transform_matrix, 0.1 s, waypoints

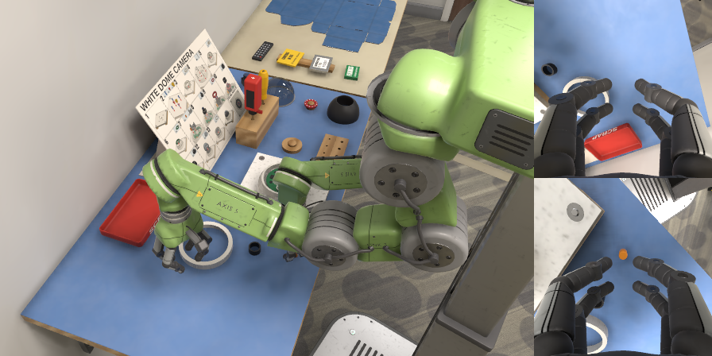R 307 99 49, -1 0 -100, -84 54 0, 25, tips 18 -20 147, 18 20 147, -18 20 147, -18 -21 146. L 433 327 169, 0 0 -100, 26 97 0, 27, tips 19 22 147, 18 -22 146, -18 -21 146, -18 22 147. Base. Camera -39 723 1042, 38 -57 -72, -82 -57 2
right matrix: -0.536 -0.844 -0.007 0.307 -0.844 0.536 -0.004 0.099 0.007 0.004 -1.000 0.049; gripper: 0.025; thumb: 0.018 -0.020 0.147; index: 0.018 0.020 0.147; middle: -0.018 0.020 0.147; ring: -0.018 -0.021 0.146
left matrix: -0.966 0.260 0.001 0.433 0.260 0.966 -0.004 0.327 -0.002 -0.003 -1.000 0.169; gripper: 0.027; thumb: 0.019 0.022 0.147; index: 0.018 -0.022 0.146; middle: -0.018 -0.021 0.146; ring: -0.018 0.022 0.147
base: 0.000 0.000 0.000

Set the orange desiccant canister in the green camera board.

right matrix: -0.537 -0.844 -0.005 0.308 -0.844 0.537 -0.001 0.099 0.004 0.004 -1.000 0.048; thumb: 0.019 -0.021 0.147; ring: -0.018 -0.021 0.147
left matrix: -0.966 0.260 0.001 0.434 0.260 0.966 -0.004 0.328 -0.002 -0.003 -1.000 0.168; thumb: 0.019 0.023 0.146; ring: -0.018 0.021 0.147
